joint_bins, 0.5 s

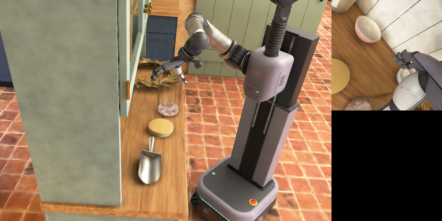R joints 135 32 64 88 -90 -94 89, 545 -146 192, 0 0 -100, 72 -69 0, 81, tips 13 -26 94, 18 104 95, 3 105 96, -11 105 92. Torso joints 674. Camera 1333 594 815, -59 -57 -57, -72 69 7

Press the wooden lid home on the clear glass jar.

82 81 113 69 129 126 181 255 128 128 128 128 128 128 128 128 128 128 128 128 128
